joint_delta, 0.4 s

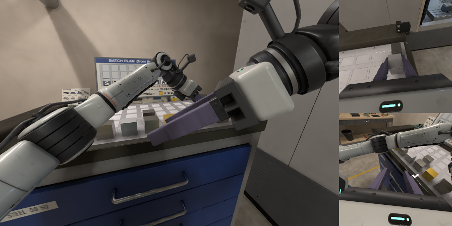R joints 95 35 -43 120 -82 79 25, 368 16 344, 31 76 -57, 93 -38 0, 60. L joints 103 -3 -61 38 -80 73 -28, 625 -146 306, 24 -73 -64, -95 -31 0, 42. Torso joints 385. Base. Head 2 19. Camera 163 2 447, 95 3 -33, 3 -100 0

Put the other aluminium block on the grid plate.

R500500500501500500500500 L462527486568487472524490 B500500500 E500500
